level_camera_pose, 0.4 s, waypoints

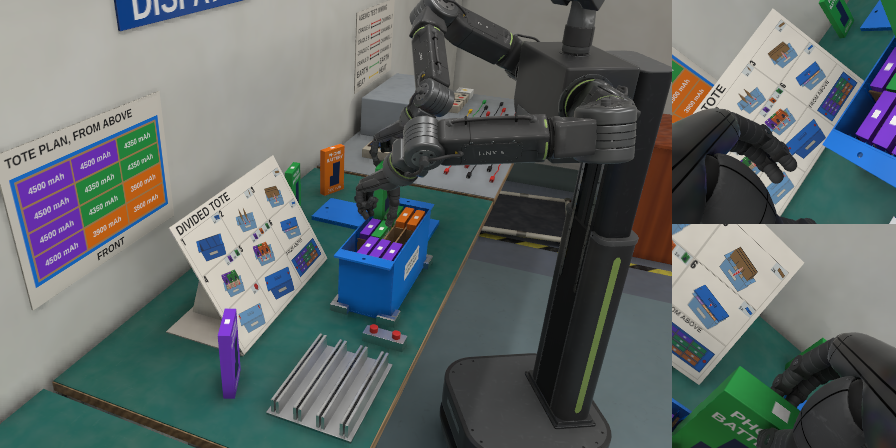R 127 567 1372, -1 100 0, -89 -1 45, 16, tips 12 25 105, 21 54 106, 6 55 105, -8 33 51, -17 32 46. L 89 537 1045, 0 100 0, 72 0 -69, 36, tips 12 -15 104, 20 -64 105, 5 -63 105, -8 -34 55, -18 -33 50. Base. Camera 839, 1 47 88, 100 -2 0
R532642593499600500411499545016t500500500i500500500m500500500r500500500l500500500 L522634511500600500572500431036t500500500i500500500m500500500r500500500l500500500 B500500500

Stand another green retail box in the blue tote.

R532653593499600500411499545001t502520493i498489497m499491496r500500501l501500500 Lt500501500r500500499
